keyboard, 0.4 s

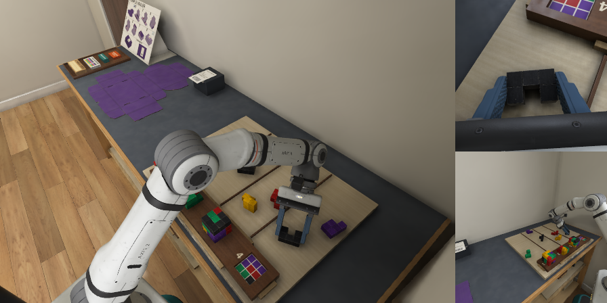R 125 688 393, -27 71 -65, -92 0 39, 57. Camera 725, -4 69 73, 100 6 0

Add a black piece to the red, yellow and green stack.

> r12 x10
